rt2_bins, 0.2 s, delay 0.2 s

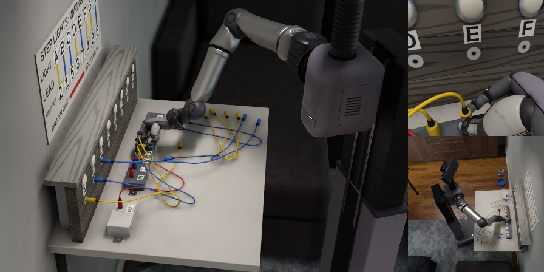R 518 -328 62, 64 43 -63, 55 -83 0, 2, tips 11 29 105, 13 50 106, 6 37 55, -8 35 49. Base. Camera 782 1289 1213, -23 -79 -57, -96 27 2

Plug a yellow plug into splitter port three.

0 128 128 128 128 128 128 254 127 129 127 128 127 128 128 128 128 128 128 128 128 128 128
